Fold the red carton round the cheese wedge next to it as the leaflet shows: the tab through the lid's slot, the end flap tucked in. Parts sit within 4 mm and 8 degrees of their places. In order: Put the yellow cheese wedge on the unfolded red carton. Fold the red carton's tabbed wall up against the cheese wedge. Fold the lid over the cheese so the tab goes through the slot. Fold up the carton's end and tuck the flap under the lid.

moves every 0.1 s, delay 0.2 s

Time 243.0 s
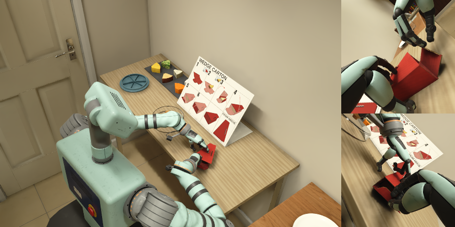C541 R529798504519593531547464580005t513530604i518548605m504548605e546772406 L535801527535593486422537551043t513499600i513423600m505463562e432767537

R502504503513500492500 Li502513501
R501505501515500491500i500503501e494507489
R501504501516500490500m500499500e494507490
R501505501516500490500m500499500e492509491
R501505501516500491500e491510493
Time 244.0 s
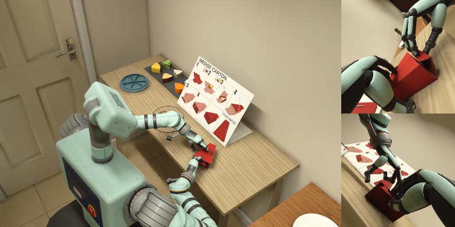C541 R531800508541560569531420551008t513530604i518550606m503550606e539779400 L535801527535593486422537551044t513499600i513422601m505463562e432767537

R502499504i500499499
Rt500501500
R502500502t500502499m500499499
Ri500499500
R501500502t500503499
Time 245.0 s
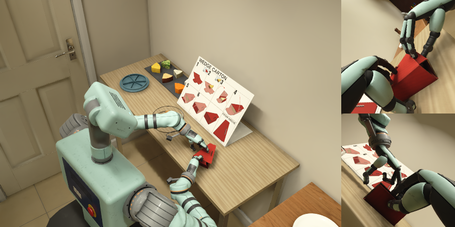C541 R532800509542557570529418549007t512528605i518548605m503548605e539779401 L535801527535593486422537551044t513499600i513422601m505463562e432767537

R498498497513499493500t501505499m500499500
R499496498511500494500
R500496501506500496500t500504499
R502496503m500501500 Li502514501
R503496504
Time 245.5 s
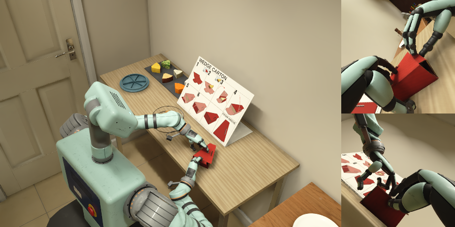C541 R532799509547538580519408533005t513530605i518549605m503548605e536781401 L535801527535593486422537551044t513499600i513422601m505463562e432767537

R504498505
R504498506 Li502514500
R504498506
R504499505t500505499
hold
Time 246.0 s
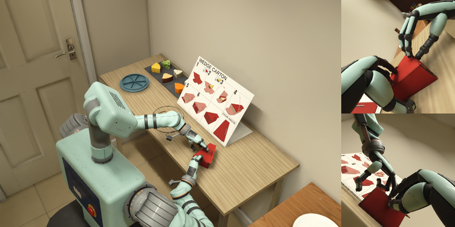C541 R533798510547538580519407533008t513529605i518549605m503549605e536781402 L535801527535593486422537551043t513499600i512423601m505463562e432767537

hold
R500499500t500506498
R498498495e502500497 L499507499i503513500
R494495488e503500491 L502503498501500501500
R491492482t500499500e502500486 L504499497501500500500
R493490480t500497501e503499483 L505496496
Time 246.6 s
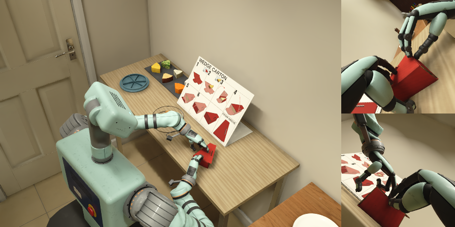C541 R532797509547538580519407533003t513534603i518549605m503549605e536781401 L536801527535593486422537550043t513499600i513423601m505463562e432767537

R495488480t500496501e504498483 L505493496i502507501
R496488480e505497483 L503489497i501503501
R497487481 L499482499500500500500i499494500
R497487481 L485474503i498490499
R497486481 L470468507i498490499
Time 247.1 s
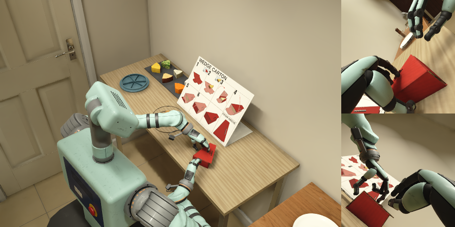C541 R530793500547538580519407533005t513531604i518549605m503549605e538780393 L538798526535593487422537551038t513499600i515434602m505463562e434765537

R496487481 L459471510
R497488482 L456478511
R498492489 L471488507
L490496502
hold
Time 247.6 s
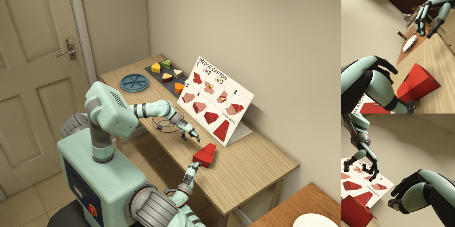C541 R528786490547538580519407533006t513530604i518549605m503549605e540778383 L522784530536593487422537550043t513499600i513423601m505463562e418759545

L501499499
R500499499
hold
R498498498 L498498498
hold
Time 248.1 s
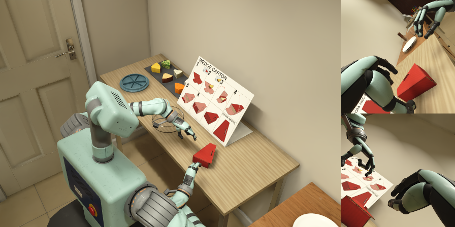C541 R529786489547538580519407533006t513530604i518549605m503549605e540778383 L520783531535593487422537550043t513499600i513423601m505463562e416759545

hold
hold
R499496496t500493500i500506500m500506500
R499493492t500488500i500512500m500512500
R499492490t500483500i500517500m500516500
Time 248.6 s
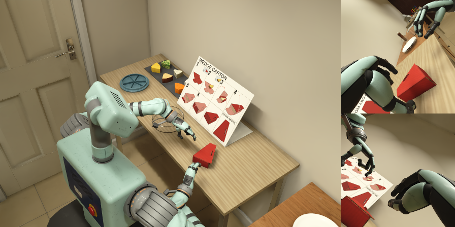C541 R528785488547538580519407533006t513530604i518549605m503549605e540778382 L520783531535593487422537550043t513499600i513423601m505463562e415759545

R499491491t500481500i500518500m500517500
R500492491t500481500i500518500m500519500e504495495
R500492491t500482500i500518500m500519500e504495495
R499492491t500484500i500515500m500519500e503496494
R499492492t500486499i500510500m500514500
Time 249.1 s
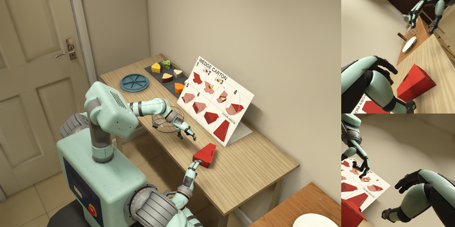C541 R528781483547538580519407533060t513503605i518576605m503576605e542775378 L520783531535593487422537550043t513499600i513423601m505463562e416759545

R499495495i500507499
Ri500504499m500503500
hold
hold
hold
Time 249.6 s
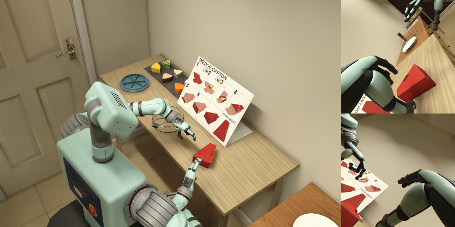C541 R528779481547538580519407533081t513490603i518588604m503590605e543774376 L520783531535593487422537550043t513499600i513423601m505463562e416759545

hold
hold
hold
hold
hold
